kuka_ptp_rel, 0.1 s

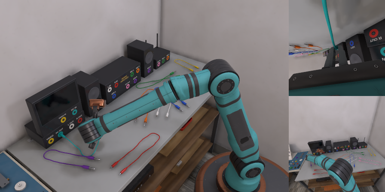R joints -44 18 96 -54 86 117, 699 359 72, 42 -71 -56, 86 51 -1, 10. Camera -19 1035 955, 45 -66 -60, -83 -56 -2

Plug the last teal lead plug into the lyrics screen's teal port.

PTP_REL {A1 -0.25, A2 -1.52, A3 0.92, A4 -1.89, A5 -3.85, A6 -3.32}
GRIP(0.1)
